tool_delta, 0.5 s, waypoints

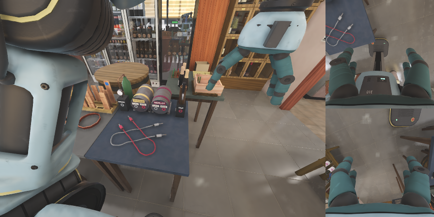R 490 198 37, 0 100 0, -89 0 45, 112, tips 19 -66 131, 19 66 131, -19 66 131, -19 -66 131. L 181 127 225, 0 100 0, 89 0 -45, 112, tips 19 65 131, 19 -65 131, -19 -65 131, -19 65 131. Base. Head 27 40. Camera 530, 0 64 77, 100 0 0

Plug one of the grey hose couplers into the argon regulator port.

R500501500500500500500 L519437559499500454459t500477500i500522500m500522500r500478500 B500500500
